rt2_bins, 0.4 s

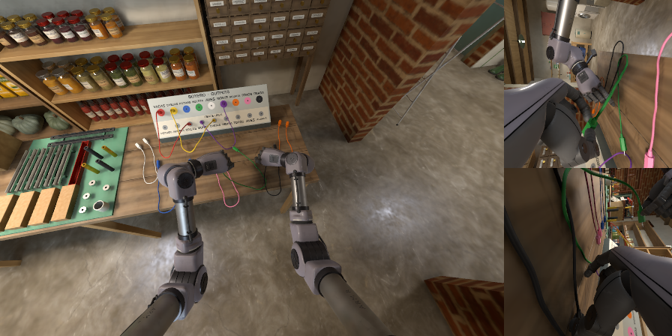R 650 -64 835, 73 16 -67, -13 99 8, 46, tips 15 5 123, 24 88 125, 5 44 74, -11 41 66, -27 38 60. L 563 111 944, 74 -13 -66, 6 99 -13, 4, tips 17 -31 109, 22 -55 110, 5 -45 63, -12 -43 56, -28 -41 50. Base. Head 0 63. Camera 223 0 1538, 46 0 -89, 0 -100 0

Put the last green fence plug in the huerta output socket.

0 132 134 126 128 128 128 166 128 136 117 127 120 117 128 128 128 128 128 128 128 128 128 128 128 128 128 128 128 255 128 128 128 128 128 128 128 128 128 128 128 128 128 128 128 128 128 128 128 128
